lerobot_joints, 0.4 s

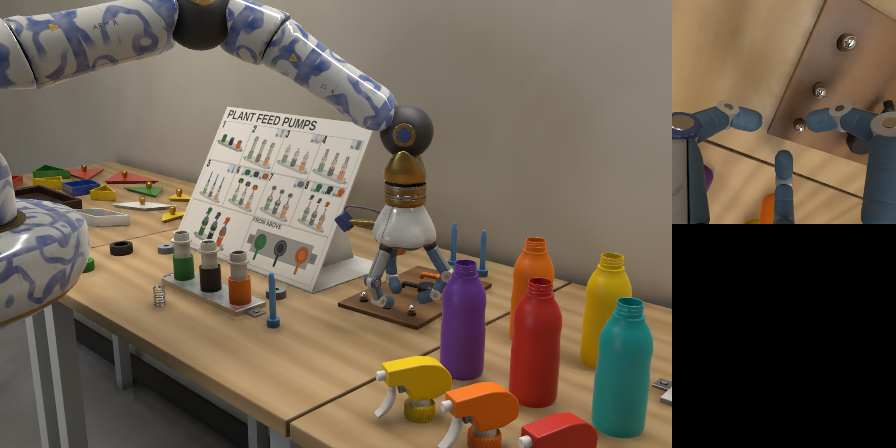R joints 11 71 -39 67 46 57 -54, 562 -297 37, 0 1 -100, 100 -2 0, 44, tips 0 -30 133, 26 15 132, -26 15 133. Torso joints 584. Base. Camera -211 -952 435, 67 69 -27, 71 -70 -1
{"j1.pos": 10.7, "j2.pos": 71.1, "j3.pos": -38.9, "j4.pos": 67.4, "j5.pos": 46.2, "j6.pos": 56.7, "j7.pos": -54.2, "grip.pos": 31, "thumb_x.pos": 0.0, "thumb_y.pos": -30.0, "thumb_z.pos": 132.9, "index_x.pos": 25.8, "index_y.pos": 15.0, "index_z.pos": 132.2, "middle_x.pos": -25.6, "middle_y.pos": 14.7, "middle_z.pos": 132.7, "t1.pos": 584.4, "forward.pos": 0.0, "left.pos": 0.0, "turn_left.pos": 0.0}

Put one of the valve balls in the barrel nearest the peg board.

{"j1.pos": 10.6, "j2.pos": 71.2, "j3.pos": -38.9, "j4.pos": 67.4, "j5.pos": 46.2, "j6.pos": 56.5, "j7.pos": -54.1, "grip.pos": 31, "thumb_x.pos": 0.0, "thumb_y.pos": -29.9, "thumb_z.pos": 132.9, "index_x.pos": 25.9, "index_y.pos": 15.1, "index_z.pos": 132.1, "middle_x.pos": -26.2, "middle_y.pos": 14.5, "middle_z.pos": 132.8, "t1.pos": 584.4, "forward.pos": 2.4, "left.pos": 0.0, "turn_left.pos": 0.0}
